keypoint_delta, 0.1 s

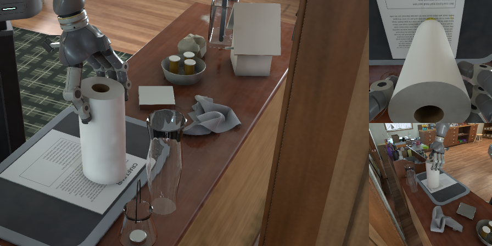R -149 710 1116, 28 95 -13, 47 -2 88, 84, tips 0 -56 176, 30 46 178, 0 52 178, -30 45 178. Camera 916, 3 56 83, 100 -5 0

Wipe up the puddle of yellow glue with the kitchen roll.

R498501502507500514493500488t500527497i500484498m500487499r500486498
